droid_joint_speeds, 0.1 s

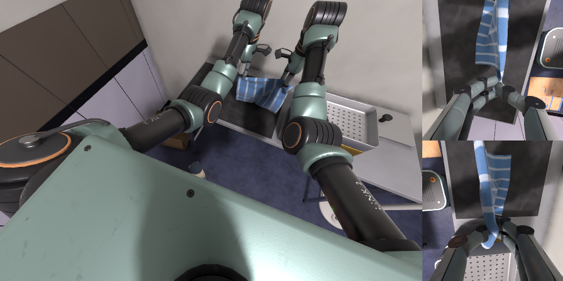R joints 62 -18 56 -11 -112 11, 668 -79 1010, 12 0 -99, 99 0 12, 0, tips 0 -4 145, 12 3 146, -12 4 147. L joints 60 -16 59 -10 -113 9, 668 100 1010, 13 0 -99, -99 0 -13, 0, tips 0 11 143, 12 1 145, -12 4 144. Torso joints 685. Base. Camera 111 24 1427, 42 17 -89, 37 -93 0

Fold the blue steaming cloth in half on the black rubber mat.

[-0.03, -0.01, 0.08, -0.02, -0.04, -0.01, 1.00, 0.000, 0.000, 0.000, 0.000, 0.000, 0.000, 0.000, 0.000, 0.000, -0.03, -0.01, 0.08, -0.02, -0.04, -0.01, 1.00, 0.000, 0.000, 0.000, 0.000, 0.000, 0.000, 0.000, 0.000, 0.000, 0.000, 0.000, 0.000, 0.00]
